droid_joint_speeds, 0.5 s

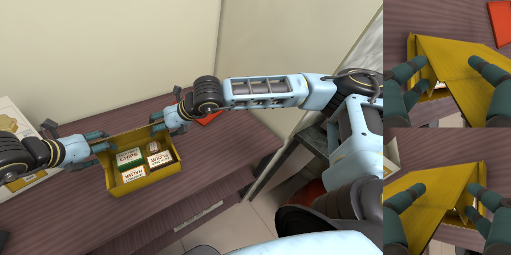R joints 93 60 -95 126 -108 51 -11, 483 -95 184, 46 44 -77, 3 -87 -49, 53, tips 19 -35 131, 19 34 131, -19 33 131, -19 -35 131. L joints 76 59 -77 127 -113 59 -12, 481 93 184, 47 -43 -77, -1 -88 48, 53, tips 19 35 131, 19 -34 131, -19 -33 131, -19 35 132. Torso joints 676. Base. Camera 126 -33 575, 61 -28 -74, -42 -91 0

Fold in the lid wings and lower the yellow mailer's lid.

[-0.28, 0.14, -0.09, 0.29, -0.94, -0.08, 0.39, 0.36, 0.000, -0.017, 0.001, 0.000, 0.020, 0.001, 0.000, 0.029, 0.002, 0.000, -0.018, 0.000, -0.29, 0.15, -0.11, 0.29, -0.87, -0.15, 0.33, 0.36, 0.000, 0.018, 0.000, 0.000, -0.019, 0.000, 0.000, -0.030, 0.000, 0.000, 0.019, -0.002, 0.000, 0.000, 0.000, 0.000]
